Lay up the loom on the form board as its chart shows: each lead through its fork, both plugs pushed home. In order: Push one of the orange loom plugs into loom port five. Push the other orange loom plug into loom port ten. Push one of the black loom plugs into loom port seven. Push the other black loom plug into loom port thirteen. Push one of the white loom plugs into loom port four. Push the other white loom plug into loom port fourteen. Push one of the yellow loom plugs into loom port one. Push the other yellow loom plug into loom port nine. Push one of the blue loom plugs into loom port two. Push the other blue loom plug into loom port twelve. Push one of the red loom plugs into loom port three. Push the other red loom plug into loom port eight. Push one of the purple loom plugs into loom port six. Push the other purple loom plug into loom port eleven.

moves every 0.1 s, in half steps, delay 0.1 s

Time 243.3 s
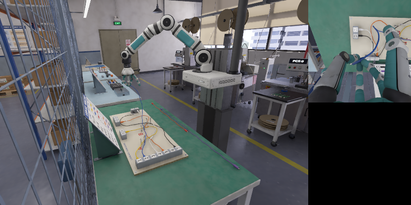C521 R437588592501600500454500411008t500487646i589471645m507509645r493510646l403468642e522470573

R479546485499466502500
R482548484500466500500
R483550480500464500500
R486550477499464502500
R489550476499464502500
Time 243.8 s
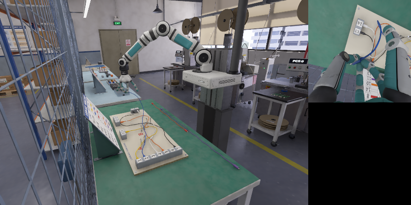C521 R431602587501600500487500401008t500488645i589471645m507509645r493510646l403468642e514479572

R491550474500466500500
R492552472500466500500
R494554471499464502500
R495554469499464502500
R497554468499464502500
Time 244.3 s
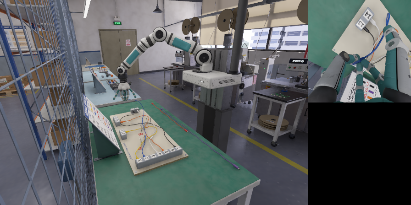C521 R428617580501600500521500402008t500488645i589471645m507509645r493510646l403468642e507489570

R498556466499464502500
R494558465500466500500
R490560463500468500500
R481564461499474502500
R474564463499484502500
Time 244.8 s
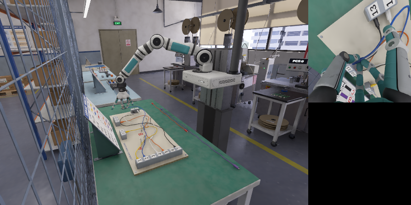C521 R426633570501600500551499414008t500488645i589471645m507509645r493510646l403468642e502501566

R480560471
R486554483499502502500
R494546494501506503500
R499536497t500507496m496495497r504494496
R501520498499502502500
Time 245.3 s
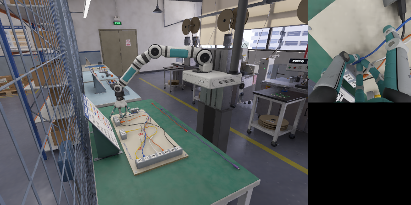C521 R421649565500600500553500415008t500488645i589471645m507509645r493510646l403468642e497517562

Rr504494497
hold
hold
R495498496500504500500t500512493i502499499m494491494r506490493l497499498
R489496495500506500500t500518488m490487490r510486489
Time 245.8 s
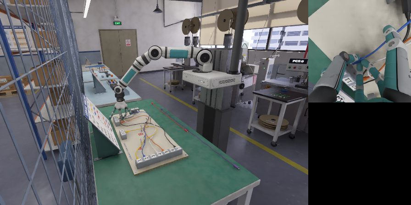C521 R421650565500600500552500415008t500487646i589471645m507509646r493510646l403468642e497519562

R485496493500504500500t500519488i501500499
R483496493500502500500m490487490r510486489
R474496488t500519487i499501500m490486488r510485488
R465494485t500522485m488484487r511483487
R473492487t500524482i499500501m485482484r512481485l501500500
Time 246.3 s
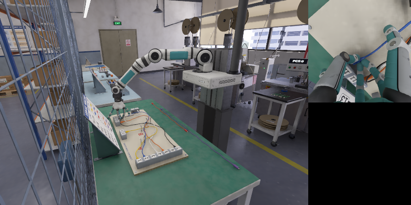C521 R416650563501600500550499413007t500489645i590471644m509509646r496510645l400468640e496525561

R486494491t500525481m483481483r509480485
R499498497t500521485m483483485r506483488
R508498500t500516489i501499499m485486488r504486491l502501501
R510498501i503499498l503501502
hold
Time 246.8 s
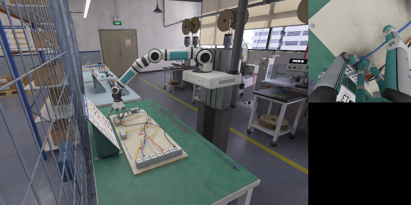C521 R416650563500600500550500413005t500490644i590471645m510509646r498509644l402468641e496525561

Rt500514491i504499498m489489491r505488492
Rt500510494i504499498m491492493r503491494l500500499
Rt500507496m494495496r502494496l499500499
R504500499t500502499i499500500m498498499r501498499
Rt500500499i497501501m501500500r501500500l499500500
